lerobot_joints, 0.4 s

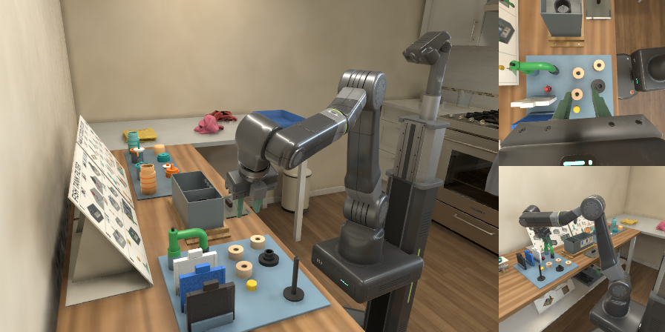R joints -23 29 66 -17 98 -66, 545 69 186, -10 -35 -93, -100 3 9, 38. Torso joints 341. Base. Camera 908 745 573, -45 -83 -34, -88 47 3
{"j1.pos": -23.0, "j2.pos": 29.3, "j3.pos": 66.2, "j4.pos": -16.9, "j5.pos": 97.8, "j6.pos": -66.4, "grip.pos": 34, "t1.pos": 340.6, "forward.pos": 0.0, "left.pos": 0.0, "turn_left.pos": 0.0}

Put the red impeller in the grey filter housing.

{"j1.pos": -11.3, "j2.pos": 36.6, "j3.pos": 56.6, "j4.pos": 3.2, "j5.pos": 89.9, "j6.pos": -74.1, "grip.pos": 34, "t1.pos": 340.5, "forward.pos": -0.1, "left.pos": 0.0, "turn_left.pos": 0.0}
